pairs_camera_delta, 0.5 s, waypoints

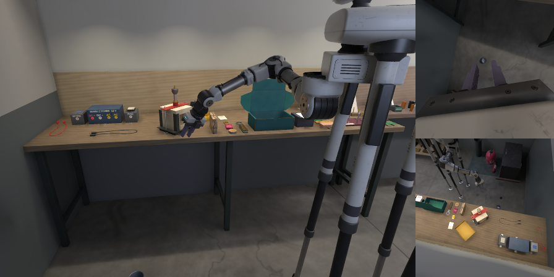R -111 -21 1257, -46 73 51, 74 0 67, 29. Base. Camera 1366, 0 -92 -38

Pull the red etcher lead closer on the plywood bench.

position x=+0 y=+0 z=+0 | base forward=+158 left=-37 turn_left=+2.0
